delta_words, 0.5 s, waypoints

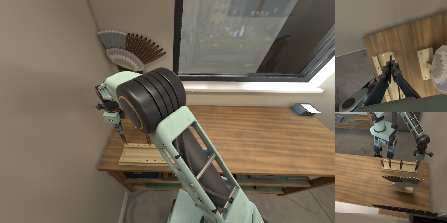R -276 546 385, -9 100 0, 3 0 100, 2. Base. Head 24 45. Camera 737, 0 71 71, 100 0 0

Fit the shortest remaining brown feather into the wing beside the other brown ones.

R right 31 up 65 away 59 close 2 B500500500
